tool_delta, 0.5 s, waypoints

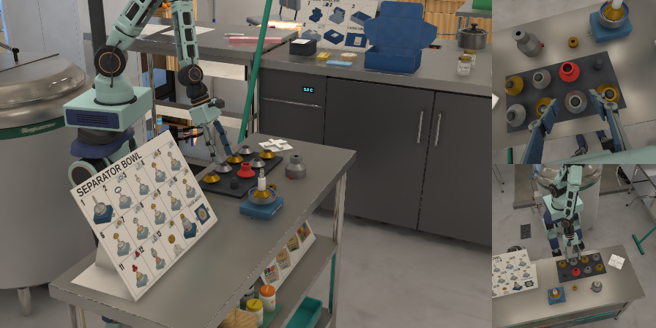R -82 782 1812, 36 92 -17, -42 -1 -91, 72. Base. Camera 864, 0 41 91, 100 0 0

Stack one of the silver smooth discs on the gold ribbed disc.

R484499534500500500500 B500500500
